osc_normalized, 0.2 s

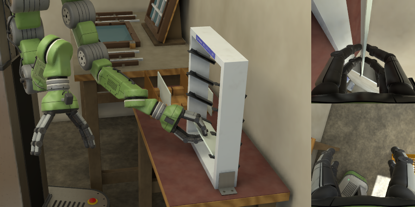R 271 -532 943, 15 -42 -89, -79 -59 15, 126, tips 18 -74 147, 18 74 147, -18 74 147, -18 -74 147. L 632 -194 821, 91 -13 -40, 42 16 89, 3, tips 18 9 146, 18 -10 147, -18 -9 147, -18 9 147. Base. Camera 636 -1527 1557, -11 90 -43, 99 12 0

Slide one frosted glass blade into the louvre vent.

[0.000, 0.000, 0.000, 0.000, 0.000, 0.000, -1.00, 0.000, 0.000, 0.000, 0.000, 0.000, 0.000, 0.000, 0.000, 0.000, 0.000, 0.000, 0.000, -0.009, 0.001, 0.003, 0.000, 0.000, 0.000, 0.92, 0.000, 0.018, -0.002, 0.000, -0.015, -0.003, 0.000, -0.014, -0.003, 0.000, 0.011, -0.004, 0.000, 0.000, 0.000]
